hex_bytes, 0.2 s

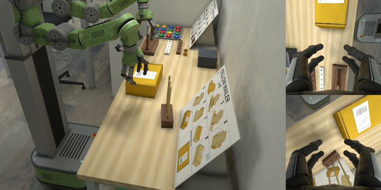R -21 561 939, 13 97 21, 61 -25 75, 56, tips 19 -36 147, 18 36 147, -18 37 147, -18 -36 147. L 28 541 1349, 12 96 -23, -97 16 17, 52, tips 19 34 146, 18 -34 147, -18 -35 147, -18 34 147. Base. Camera 1583, 1 58 82, 100 -2 0

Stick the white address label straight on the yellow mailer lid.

done
